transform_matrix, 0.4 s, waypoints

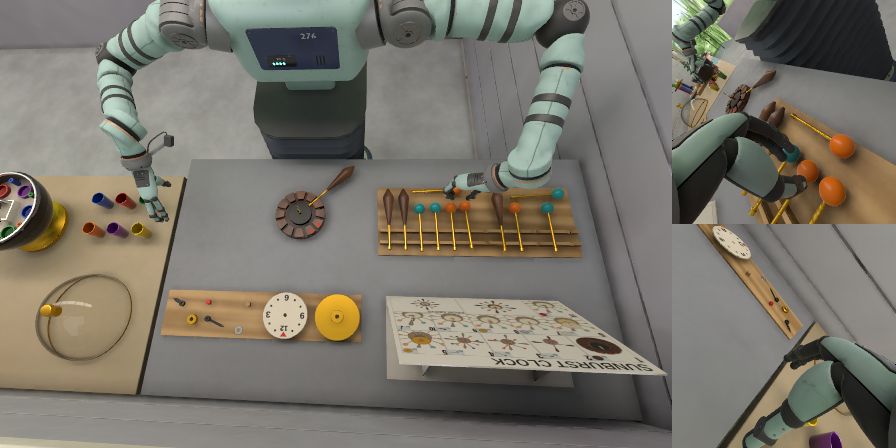R 380 -362 840, 0 -1 -100, 99 11 0, 81, tips 13 -10 103, 18 89 104, 3 90 105. L 346 404 817, 7 5 -100, 19 98 6, 26, tips 12 -20 104, 20 -59 105, 6 -59 105. Base. Camera 731 146 1619, -35 -7 -93, -4 100 -6
right matrix: -0.110 0.994 -0.002 0.380 0.994 0.110 -0.006 -0.362 -0.005 -0.002 -1.000 0.840; gripper: 0.081; thumb: 0.013 -0.010 0.103; index: 0.018 0.089 0.104; middle: 0.003 0.090 0.105
left matrix: -0.980 0.186 0.066 0.346 0.190 0.981 0.049 0.404 -0.056 0.060 -0.997 0.817; gripper: 0.026; thumb: 0.012 -0.020 0.104; index: 0.020 -0.059 0.105; middle: 0.006 -0.059 0.105
base: 0.000 0.000 0.000

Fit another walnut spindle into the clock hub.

right matrix: -0.110 0.994 -0.002 0.380 0.994 0.110 -0.006 -0.362 -0.005 -0.003 -1.000 0.840
left matrix: -0.996 -0.011 0.090 0.369 -0.003 0.996 0.089 0.519 -0.090 0.088 -0.992 0.813; thumb: 0.013 -0.020 0.104
